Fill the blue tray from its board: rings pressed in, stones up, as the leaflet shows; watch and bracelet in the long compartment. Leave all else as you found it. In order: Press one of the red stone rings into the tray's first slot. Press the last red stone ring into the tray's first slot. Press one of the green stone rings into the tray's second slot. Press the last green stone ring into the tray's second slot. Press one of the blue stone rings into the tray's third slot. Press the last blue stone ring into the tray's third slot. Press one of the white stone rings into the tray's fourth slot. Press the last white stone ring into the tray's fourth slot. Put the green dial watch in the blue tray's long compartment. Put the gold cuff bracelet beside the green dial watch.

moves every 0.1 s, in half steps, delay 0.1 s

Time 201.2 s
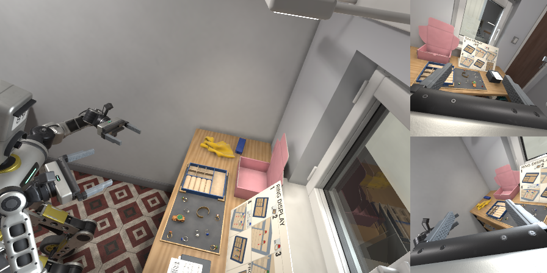C537 R438632374572507570564532430110e410690301 L440654439590507456457487411110e364689518

hold
R500498500 L500498500
R500490500e500490500 L500490500e500490500
R500480500e500480500 L500480500e500478500
R500470500e500470500 L500470500e498470500
R500462500e500462500 L500462500e500462500
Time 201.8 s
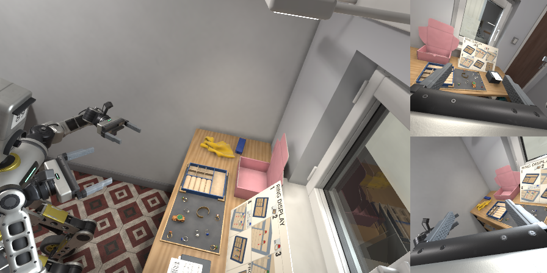C537 R438629374572507570564532430110e410688301 L440652439589507456457486411110e364686518

R500454500e500454500 L500454500e502456500
R500448500e502448501 L500448500e506454499
R500450500e502450501 L500450500e504456499
R500458500e500458500 L500456500e500458500
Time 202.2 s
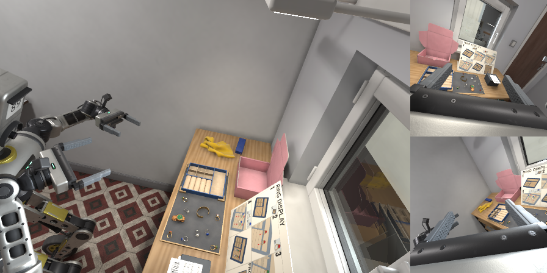C537 R438619374572507569564532430110e410678301 L440642439590507456457486411110e365677518

R500458500e500458500 L500456500e500456500
R500460500e500460500 L500460500e498458500
R500460500e500460500 L500460500e498460500
R500458500e500458500 L500458500e500458500
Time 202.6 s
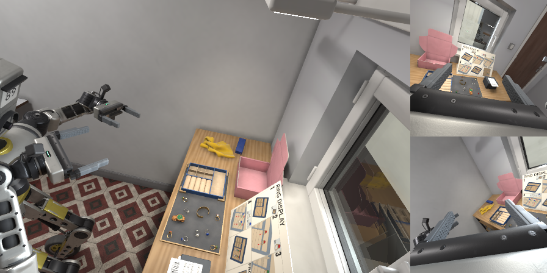C537 R438609374572507569564532430110e410668301 L441632440590507456457486411110e365667518

R500456500e500456500 L500456500e502458500
R500460500e500460500 L500460500e498460500
R500458500e500458500 L500458500e500458500
R500458500e500460500 L500460500e500458500
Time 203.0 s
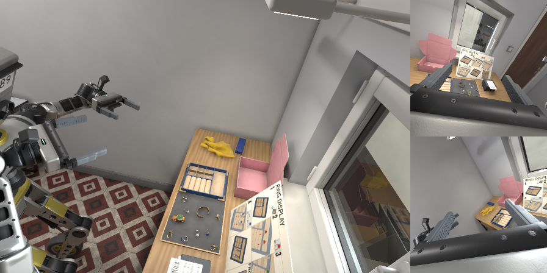C537 R438600374572507569564532430110e410659301 L441622440589507456457486411110e365658518

R500460500e500460500 L500460500e500460500
R500462500e500460500 L500460500e500460500
R500464500e500464498 L500464500e498462500
R500462500e500462500 L500462500e500462500
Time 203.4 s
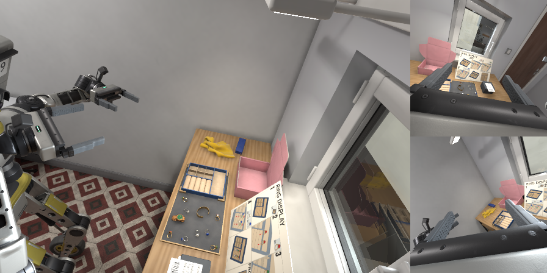C537 R438591374572507570564532430110e410650301 L441613440589507456457487411110e365649518

R500460500e500460500 L500460500e500462500
R500458500e500460500 L500458500e500460500
R500458500e500458500 L500458500e500458500
R500460500e500460500 L500460498e498458500
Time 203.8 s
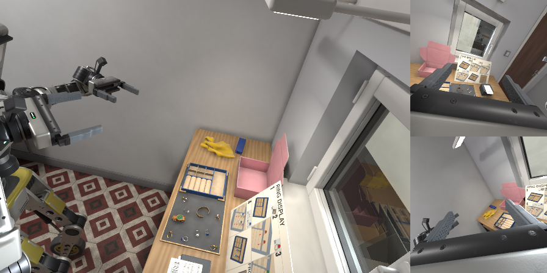C537 R438582374572507569564532430110e410641301 L441605440590507456457486411110e365640518

R500466500e497466497 L500468500e494460501
R500476500e495476497 L500478500e492470502
R500488500 L500486500e498486500
R500496500 Le502496500
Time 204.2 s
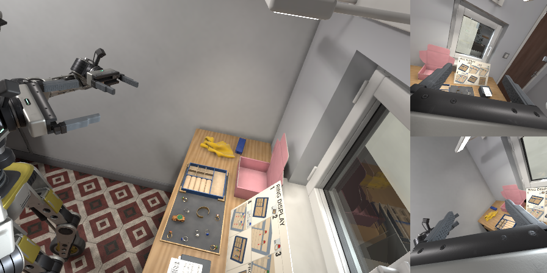C537 R438575374572507570564532430110e410633301 L440597439589507456457487411110e364632518

hold
hold
hold
hold
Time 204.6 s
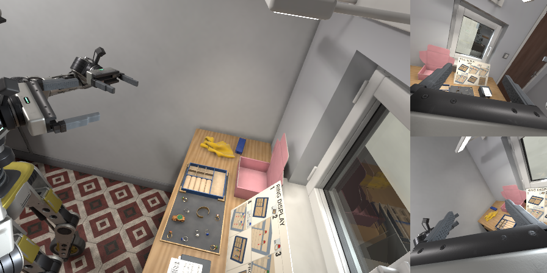C537 R438574374572507569564532430110e410633301 L441597439590507456457486411110e364631518

L500500500 B501500504
B502500512
B504500522
L499500502 B506500532
B507500541
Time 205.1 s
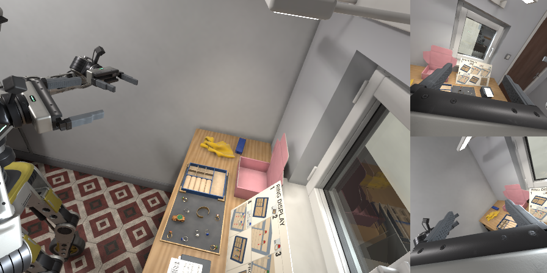C537 R439574378569507572567532433110e414633304 L440597443591507459460487409110e360631519

R500500502 L500500502 B509501549
B510501556
B511501563
R500500502 L500500502 B512500568
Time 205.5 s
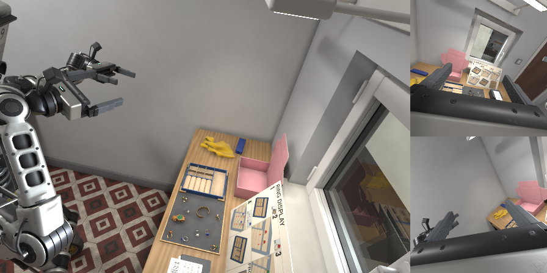C537 R444574395558507581576532443110e430633318 L435597460596507473474486404110e345631523

B513500573
B514501576
L498500500 B514501578
B514501578
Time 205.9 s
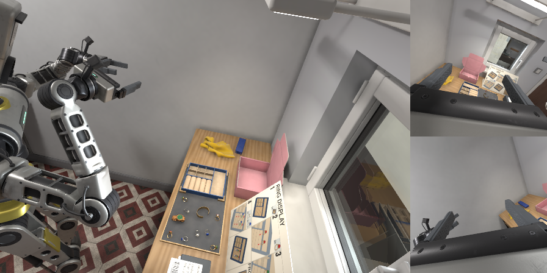C537 R447574421538507592587532462110e450633344 L423597483600507495496487401110e321631525

B514501578
B514501576
B513501573
B512501569
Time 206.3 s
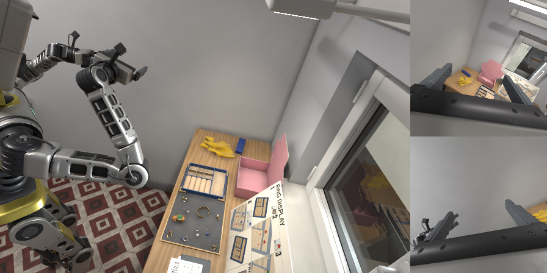C537 R442574450515507599593532484110e464633375 L405597504598507519520486403110e296631520

B511501563
B511501557
L502500500 B509500549
B507500541
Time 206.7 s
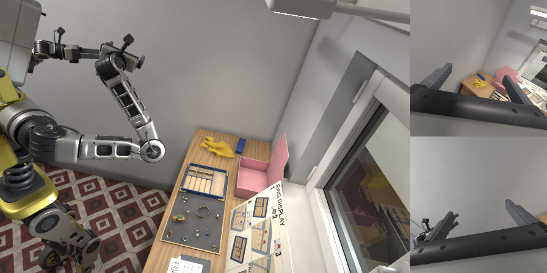C537 R434574472495507600595532502110e470633403 L386597518592507538539486409110e276631512

B506500532
R501498498 B504500523
R502500500 L502500501 B502500513
R501500496 L504498499 B501500502
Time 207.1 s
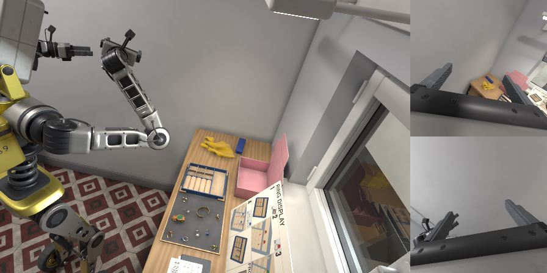C537 R428574483485507599594532512110e471633418 L376597524588507547548486413110e267631506

R501500496 B504500492
B509500481
B515500471
L502502501 B520499461
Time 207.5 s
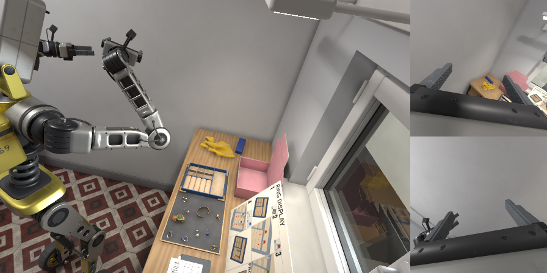C537 R430574483487507599594532510110e472633417 L379596524589507546546487412110e271631510

B524499451
R504500499 B528499443
L502500500 B531498436
B534498431
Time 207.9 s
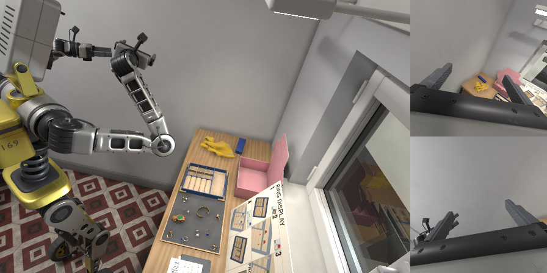C537 R446574479501507600595532496110e478633408 L402597527594507532533487407110e292631529

L504500499 B536497427
B537497424
B538497423
B538498423
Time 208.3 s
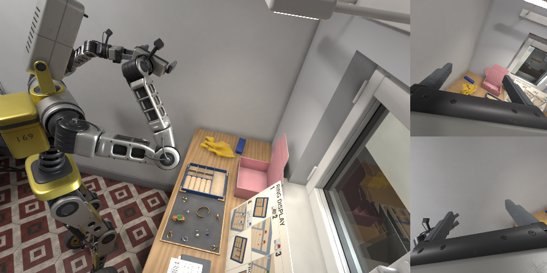C537 R470574468524507597592532475110e485633392 L438597525599507510511486402110e331631551

B537498425
B534498429
R500500498 B532497434
B529498440
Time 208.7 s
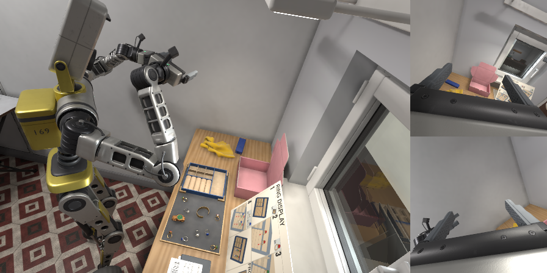C537 R491574452545507589583532455110e487633374 L473597515599507487488486402110e375631565

B526499448
B521499456
L496500501 B516499466
B511500476
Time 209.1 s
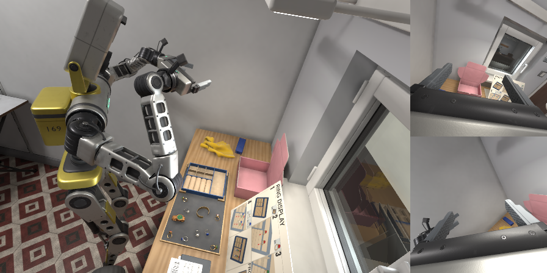C537 R503574437559507580575532442110e487633361 L495597503595507471472486405110e407631568

R499498502 B506500487
L497500505
hold
R498500500 L498498500
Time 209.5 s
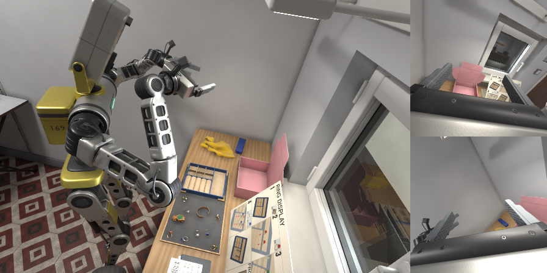C537 R506574433563507577572532438110e486633358 L501597499594507467468486406110e416631568

hold
hold
hold
hold
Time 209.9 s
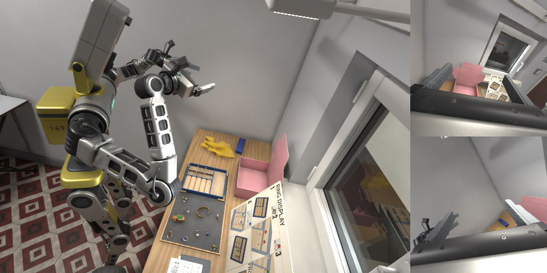C537 R506574433563507577572532438110e486633358 L501597499594507467468486406110e415631568

hold
R497500503500498500500
R492502508500494498500
R487502513497488495500e497502495
R479502517496482493500e496504491
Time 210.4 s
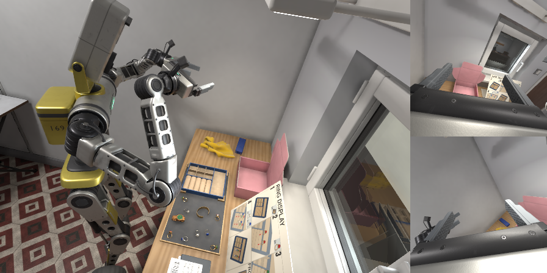C537 R504574434560507579574531441110e486633358 L501597499594507467468486406110e416631568

R472502521498478492500e496510491
R465502525500474492500e494510491
R456502525500470492500e493510489
R450500524504466489500e491512490
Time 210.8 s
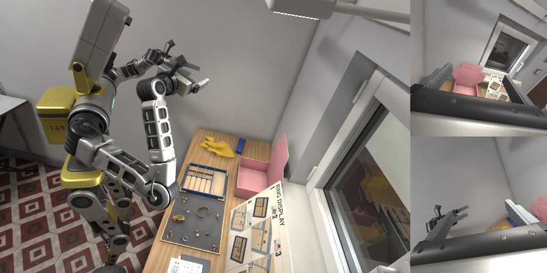C537 R498575439546504589586525455110e485634356 L501597499594507467468486406110e416631568

R445494521507462488500e491516488
R441490518510460489500e490514486
R437482511516460490500e488512484
R437474503523460493500e486514483
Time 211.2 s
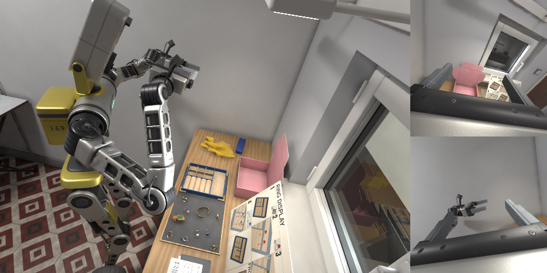C537 R485573444518496598597519483110e483637353 L501597499594507467468486406110e416631568

R441468493528462496500e486518485
R449458483534464498500e484516483
R461450474540470503500e483516481
R479444464545476510500e481514482
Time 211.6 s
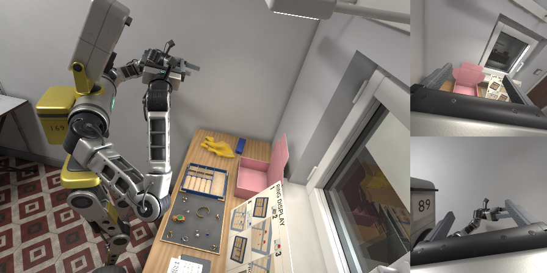C537 R473565442491472596598516514110e480640350 L501597499594507467468486406110e416631568

R500440455547484516500e481514482
R525442447548494522500e482516484
R548448443548502530500e481516482
R575460443544512537500e479512480
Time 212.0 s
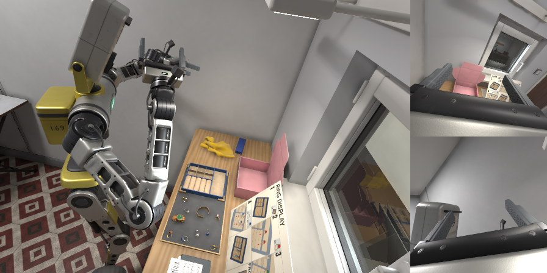C537 R475552431489439578593521529110e475643345 L501597499594507467468486406110e415631568

R600478444539520544500e477512481
R617502448530526550500e477512481
R629530453520532557500e477508479
R639560461508538562500e479506480
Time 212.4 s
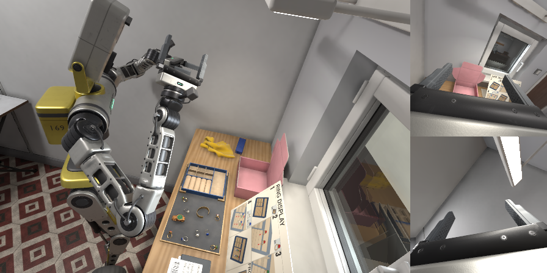C537 R497550419525423559586545523110e471645341 L501597499594507467468486406110e415631568

R632588467497538564500e479506482
R621616474485536567500e479504482
R604640480475532568500e477502481
R581658485467526569500e479500482
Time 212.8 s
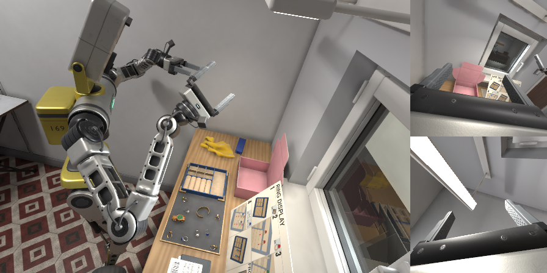C537 R526572412573451548557582498110e466647337 L501597499594507467468486406110e416631568

R555670487459520569500e482498484
R530676489452512565500e482498486
R513682493439506555500e487498489
R497684495427500548500e495500495
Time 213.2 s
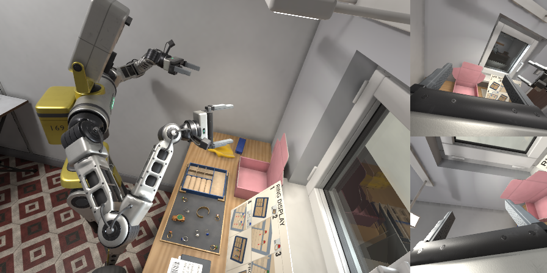C537 R536609409590508543510592462110e461647333 L501597499594507467468486406110e415631568

R479676490424492545500e498500499
R463660484428484542500e498500499
R454644478433480540500e498500499
R448624473441478538500
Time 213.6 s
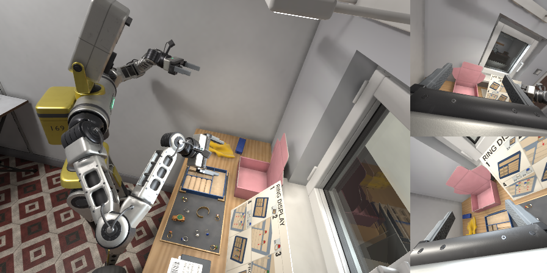C537 R530647406575558531489557419110e459647332 L501597499594507467468486406110e416631568

R444606472447476537500e500500498
R444588470454476533500e501504504
R446572472462476530500e498504500
R453558474467480526500e500502500
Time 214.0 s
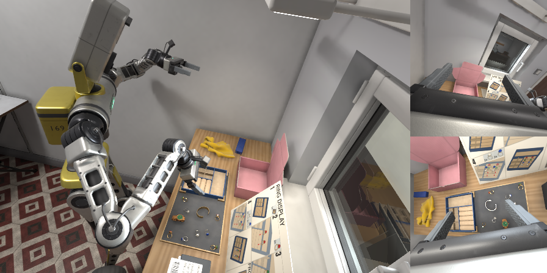C537 R518670400552584515496520402110e459647331 L501597499594507467468486406110e416631568

R460546479474482522500e500502502
R469532483482486519500
R476522485487490513500
R486512491492494508500
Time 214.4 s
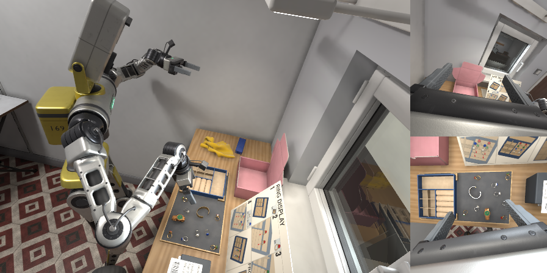C537 R510679396536593505507502400110e458647331 L501597499594507467468486406110e416631568

hold
R500500500
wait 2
R495508497500510500472
R492516492500524502460
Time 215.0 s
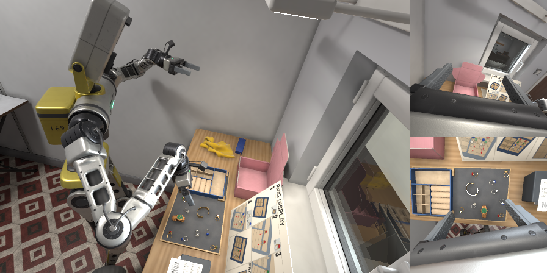C537 R508680395534594503508500400110e458647331 L501597499594507467468486406110e416631568

R487528487502544501460
R481540482505560503460
R478546478503568503460
R478550474503570503486
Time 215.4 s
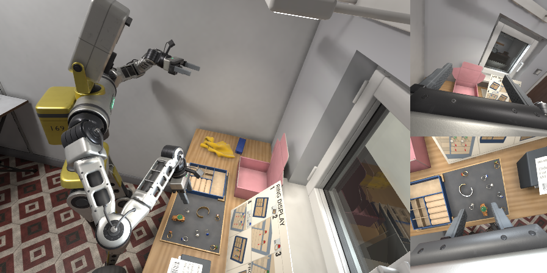C537 R505686392532595495477502403039e457650332 L501597499594507467468486406110e416631568

R476552477505572503500
R476552477505574503500e481538515
R476554477503574505500e488524509
R476556475503572505500e488512503
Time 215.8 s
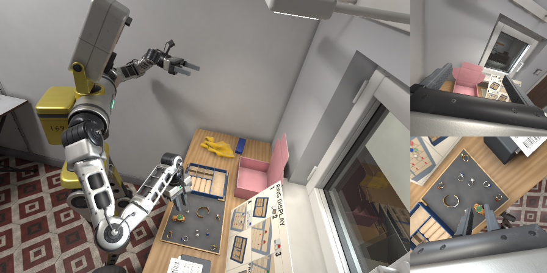C537 R500697387523596482429504429025e454658334 L501597499594507467468486406110e416631568

R476556475503572503500e482518502
R476558477505572503500
R478554478503566503500
R481546482503556503500
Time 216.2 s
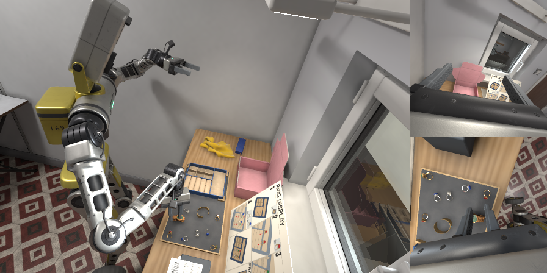C537 R495710382507597477403502478025e450662335 L501597499594507467468486406110e416631568

R487532487502540501500
R492520494502524501500
R497510497500512502500
R500502498500504500500
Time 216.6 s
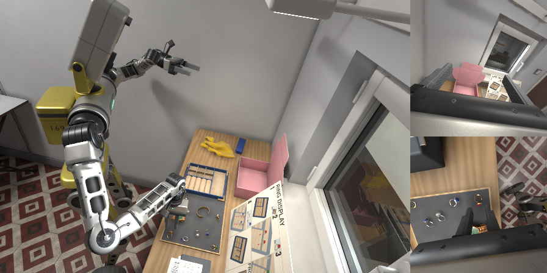C537 R492718379498597478401500510025e446665336 L501597499594507467468486406110e416631568

hold
hold
R500516502500498500500
R500534502500496500500
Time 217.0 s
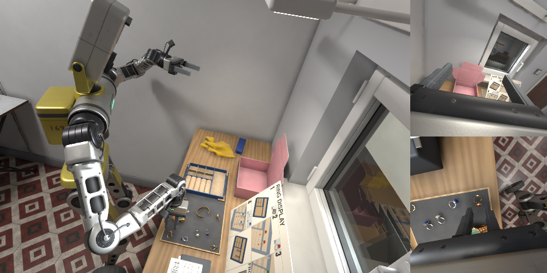C537 R492718378497597478401500512025e446665336 L501597499594507467468486406110e416631568

R500536500
R500530498
R500522500
R500512500
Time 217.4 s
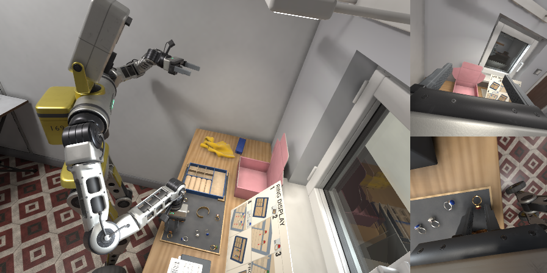C537 R492725378498597478401500510025e445667337 L501597499594507467468486406110e416631568

hold
R500504500500500500475
hold
hold
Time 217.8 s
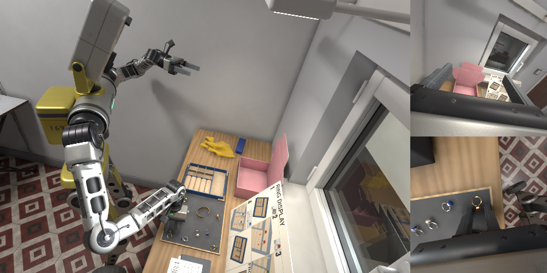C537 R492726378498597478401500510021e445667337 L501597499594507467468486406110e416631568

hold
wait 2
R500472500
R500440502
R510432514504508493500
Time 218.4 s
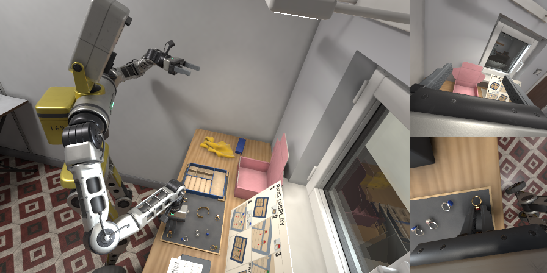C537 R492724379498597478401500510012e445666337 L501597499594507467468486406110e416631568

R518444531511520485500
R532458556521534475500
R545470578527546465500
R550480589532554460500
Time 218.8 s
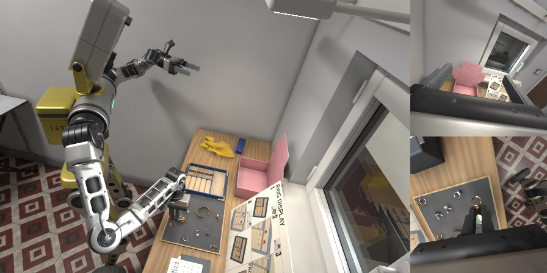C537 R496712386507599486404510525012e447666338 L501597499594507467468486406110e416631568

R553484594533556457500
R553488596535558455500
R555490596535558455500
R555498594535558455500
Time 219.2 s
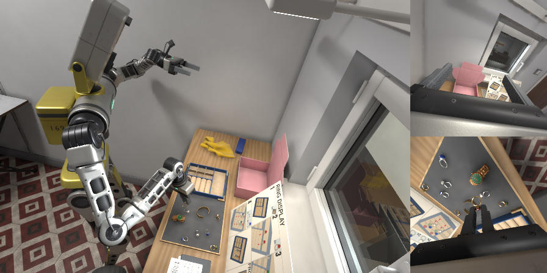C537 R508708406535593501430526567012e447677350 L501597499594507467468486406110e416631568

R555504594534558453500
R553508596534558453500
R553512594533558455500
R547514586530552460500
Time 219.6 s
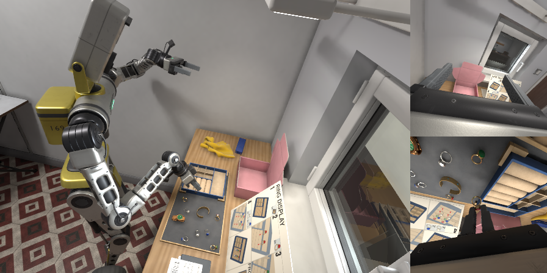C537 R520708427566575500477521595012e443688372 L501597499594507467468487406110e416631568

R540514575526544463500
R527510555518532473500
R516506535510518483500
R508504517504508493500
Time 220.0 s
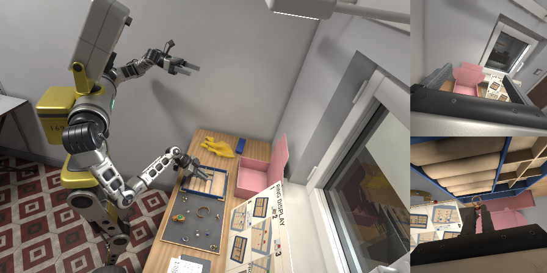C537 R529710443581557487514503599012e441690394 L501597499594507467468486406110e416631568

hold
R500502500
hold
hold
hold
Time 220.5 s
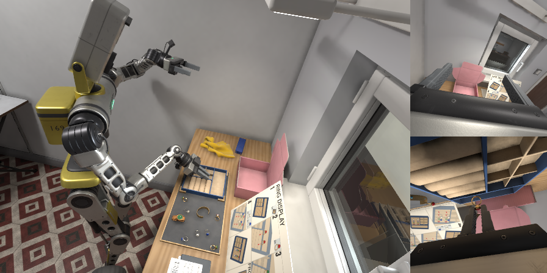C537 R530711445582555485518501598012e441690396 L501597499594507467468486406110e416631568

R502512500502500500500
R503524497
R501524498
R500520500
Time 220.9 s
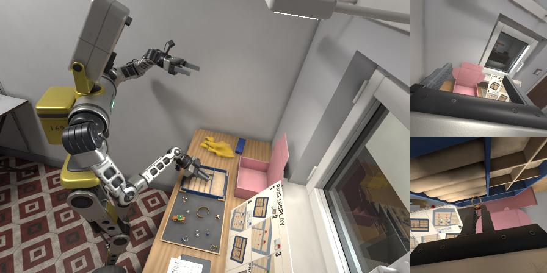C537 R531714444582555485518500598012e441690396 L501597499594507467468486406110e416631568

R498522500
R496522501
R498516500
R498510500500500502510
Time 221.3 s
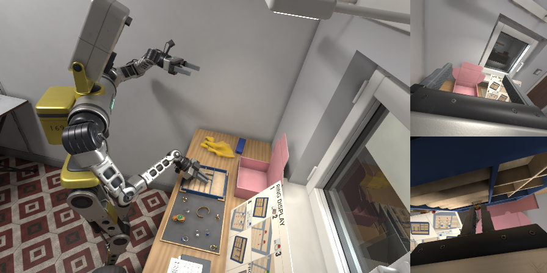C537 R531718444583554485518500598012e440690396 L501597499594507467468487406110e416631568

R498506500
R502496501
R502494500
hold
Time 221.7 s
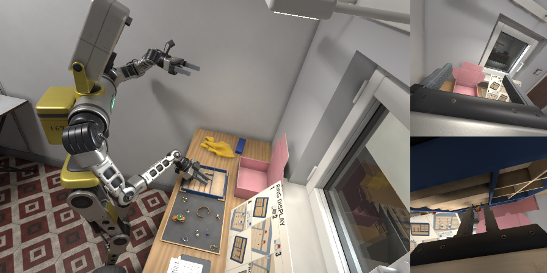C537 R530718445582555485518500598022e440690396 L501597499594507467468486406110e416631568

hold
hold
R500480500
R500460500498498500500
R502458491495492505500
